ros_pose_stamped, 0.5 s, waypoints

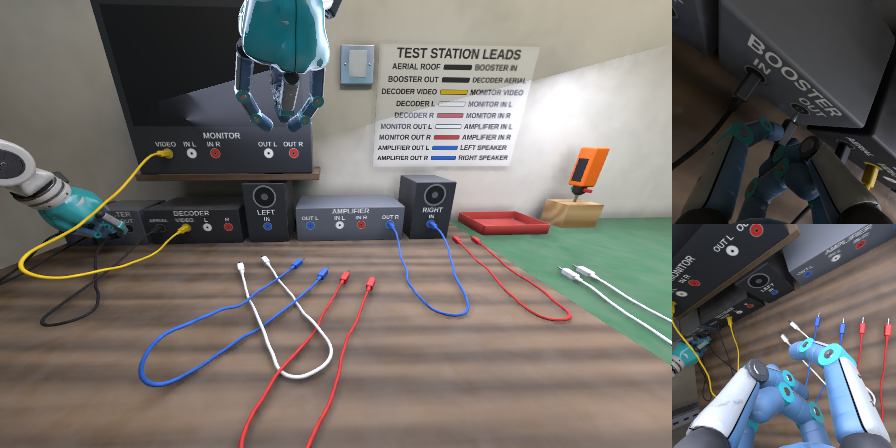R 478 71 1084, 60 26 -76, -69 -30 -65, 0, tips 0 17 97, 15 0 123, 0 -16 70, -15 0 123. L 635 496 868, 62 -3 -79, 79 -4 62, 0, tips 0 -17 96, 10 0 121, 0 16 70, -10 0 121. Base. Head 0 20. Camera 170 0 1060, 94 0 -35, 0 -100 0
right_pose: {position: {x: 0.4782, y: 0.0709, z: 1.0836}, orientation: {x: -0.783, y: 0.515, z: -0.192, w: 0.291}}
right_gripper: {position: 0.0000}
right_thumb: {thumb_x: 0.0000, thumb_y: 0.0170, thumb_z: 0.0969}
right_index: {index_x: 0.0154, index_y: 0.0000, index_z: 0.1231}
right_middle: {middle_x: 0.0000, middle_y: -0.0165, middle_z: 0.0698}
right_ring: {ring_x: -0.0151, ring_y: 0.0000, ring_z: 0.1231}
left_pose: {position: {x: 0.6348, y: 0.4962, z: 0.8682}, orientation: {x: 0.686, y: 0.650, z: 0.225, w: 0.237}}
left_gripper: {position: 0.0000}
left_thumb: {thumb_x: 0.0000, thumb_y: -0.0169, thumb_z: 0.0962}
left_index: {index_x: 0.0101, index_y: 0.0000, index_z: 0.1214}
left_middle: {middle_x: 0.0000, middle_y: 0.0162, middle_z: 0.0695}
left_ring: {ring_x: -0.0100, ring_y: 0.0000, ring_z: 0.1212}
base: {forward: 0.0000, left: 0.0000, turn_left: 0.000}
head: {pan: 0.002, tilt: 0.352}

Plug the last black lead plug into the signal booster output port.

right_pose: {position: {x: 0.4775, y: 0.0713, z: 1.0834}, orientation: {x: -0.783, y: 0.514, z: -0.192, w: 0.291}}
right_thumb: {thumb_x: 0.0000, thumb_y: 0.0237, thumb_z: 0.0853}
right_index: {index_x: 0.0153, index_y: 0.0000, index_z: 0.1231}
right_middle: {middle_x: 0.0000, middle_y: -0.0174, middle_z: 0.0797}
right_ring: {ring_x: -0.0150, ring_y: 0.0000, ring_z: 0.1231}
left_pose: {position: {x: 0.6458, y: 0.4966, z: 0.8702}, orientation: {x: 0.686, y: 0.650, z: 0.225, w: 0.237}}
left_thumb: {thumb_x: 0.0000, thumb_y: -0.0232, thumb_z: 0.0850}
left_index: {index_x: -0.0067, index_y: 0.0000, index_z: 0.1107}
left_middle: {middle_x: 0.0000, middle_y: 0.0169, middle_z: 0.0782}
left_ring: {ring_x: 0.0072, ring_y: 0.0000, ring_z: 0.1108}
base: {forward: 0.0001, left: 0.0000, turn_left: 0.000}
